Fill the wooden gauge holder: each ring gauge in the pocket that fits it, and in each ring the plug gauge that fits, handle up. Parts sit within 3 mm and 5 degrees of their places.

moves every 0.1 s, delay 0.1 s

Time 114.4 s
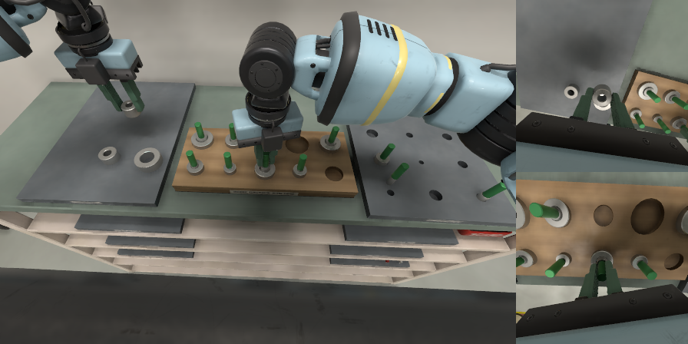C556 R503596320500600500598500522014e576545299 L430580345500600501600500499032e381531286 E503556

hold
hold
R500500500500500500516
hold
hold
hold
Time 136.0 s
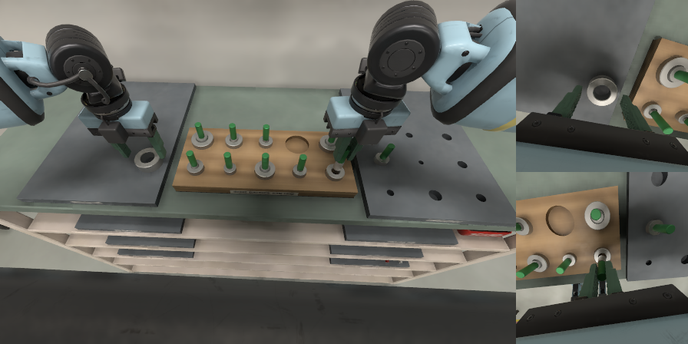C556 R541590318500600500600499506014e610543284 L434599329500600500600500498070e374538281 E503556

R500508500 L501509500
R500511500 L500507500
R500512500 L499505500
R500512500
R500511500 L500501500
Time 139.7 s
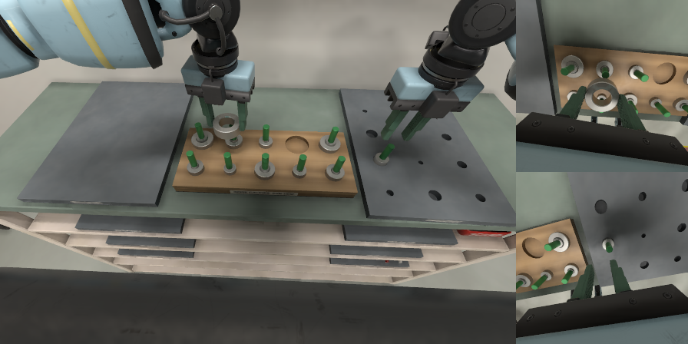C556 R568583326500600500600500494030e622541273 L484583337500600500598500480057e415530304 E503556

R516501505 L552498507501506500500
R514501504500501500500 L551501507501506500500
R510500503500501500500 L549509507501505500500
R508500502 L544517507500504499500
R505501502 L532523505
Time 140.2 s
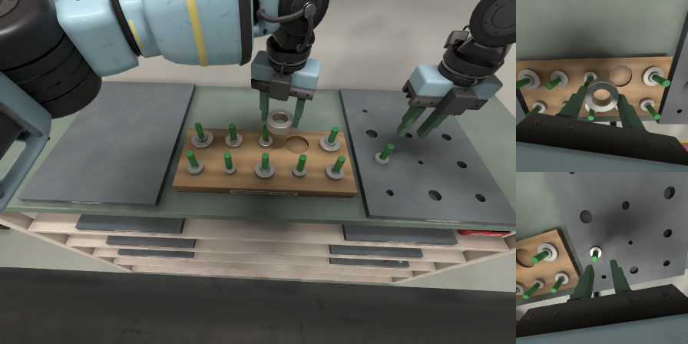C556 R576584328500600500600500491030e625541270 L512584340500600501595500470056e443531306 E503556

R503500501 L518526503
R501500500 L507525502501500500500
L501520501
R500500500 L501513500
L500508500
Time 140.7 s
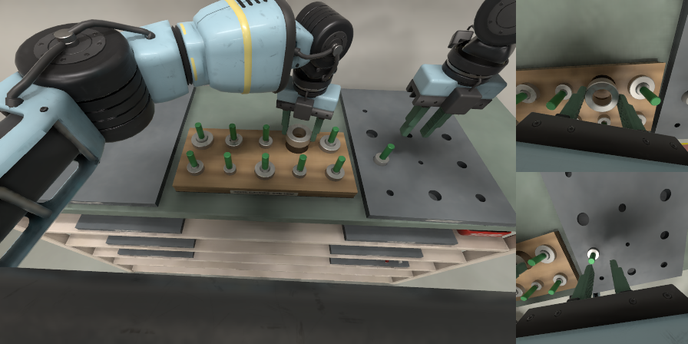C556 R578584328500600500600500491030e625542269 L522597342500600502595500468056e454539304 E503556

L500503500
hold
hold
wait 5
L500500500
L500502500
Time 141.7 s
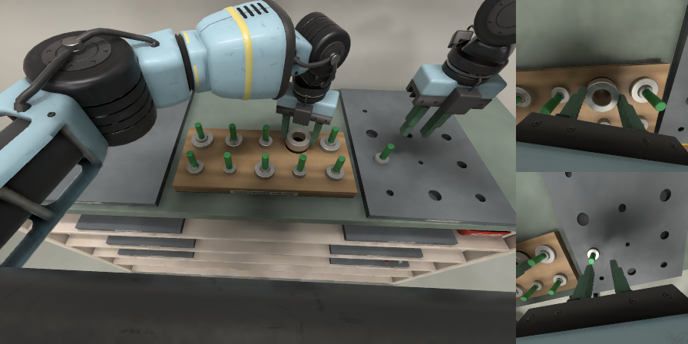C556 R578584329500600500600500491030e625542270 L522599342500600502595500468056e454540304 E503556

L500503500
L500504500
L500505500
L500506499
L500505500
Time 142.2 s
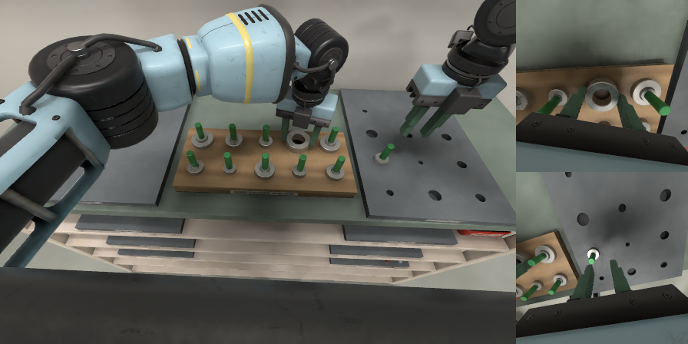C556 R578584329500600500600500491030e625542270 L522602342500600502595500468056e454541305 E503556

L500505501
L500502500
hold
hold
hold
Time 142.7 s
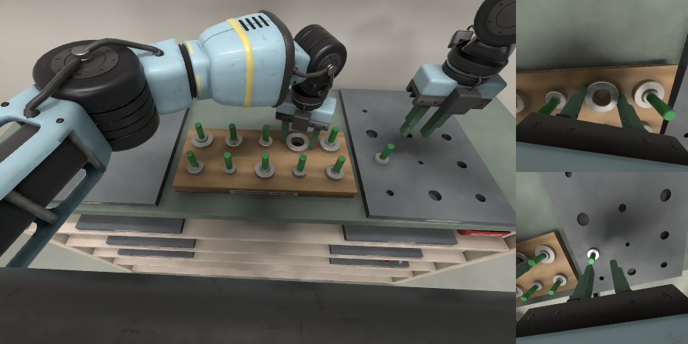C556 R578584329500600500600500491030e625542270 L522604342500600502595500468056e454542304 E503556

L500501500500500500515
L500501500500500500511
hold
hold
R499500500 L500496500
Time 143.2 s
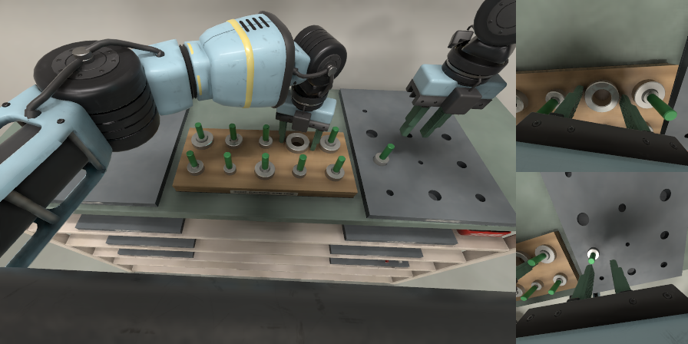C556 R578584329500600500600500491030e625542270 L522604342500600502595500468067e455543304 E503556

R497500500 L500489500
R493500500 L497477500
R488501500500499500500 L492465500
R487503500500498500500 L482458499500499500500
R488507500 L470459498499498500500
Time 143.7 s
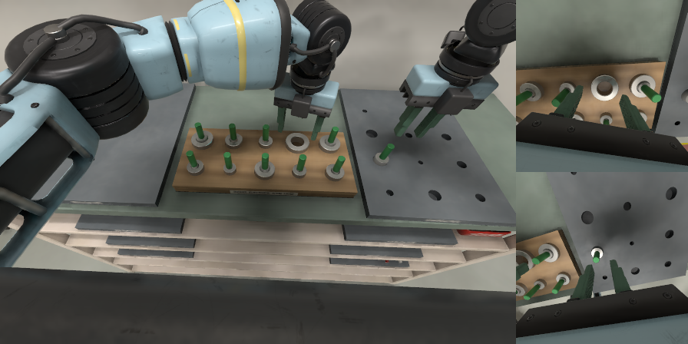C556 R574584329500600500600500492030e624542271 L519592342500600502595500468067e452538305 E503556

R492509501 L459467498499497500500
R496510501 L452478497500496500500e451485501
R499510500 L448487496500495500500e447489498
R500508499500499500500 L446493496499494500500e447494495
R501505500e501499499 L445498496499494501500
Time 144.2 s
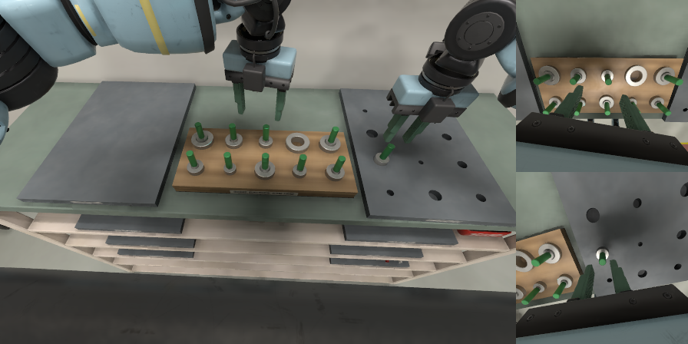C556 R571589329500600500600500492030e623544272 L496578340501600502597500475067e429528306 E503556

R501504500 L445502496499493501500
L445503496499493500500
R500502500 L445506496499493500500
L446505497499493501500
R500500500 L446504496499494501500
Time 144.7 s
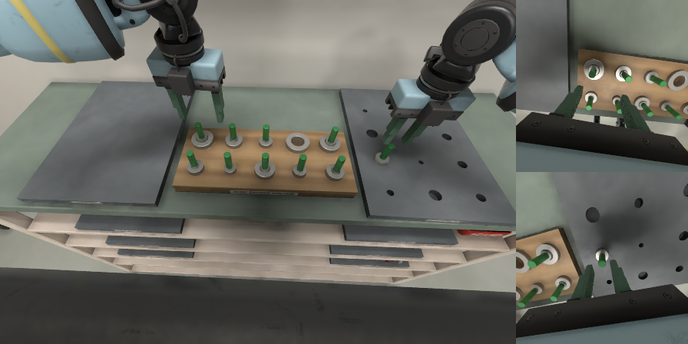C556 R571590329500600500600500493030e623544272 L466580338501600501599499488067e402529299 E503556

L446504496499494500500
L446504496500494500500e462504475
L450504497500495501500e468502476
L458503497500497500500e475501479
L467503498499498500500
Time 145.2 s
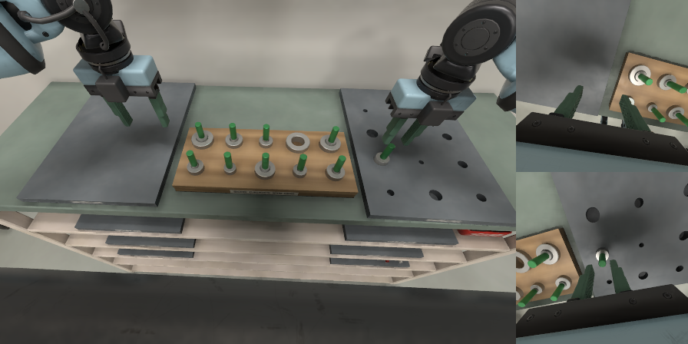C556 R571590329500600500600500493030e623544272 L438582336500600501600500498067e382531287 E503556

L474503498499498501500
L481502499
L488501500500499500500
L493500500
hold
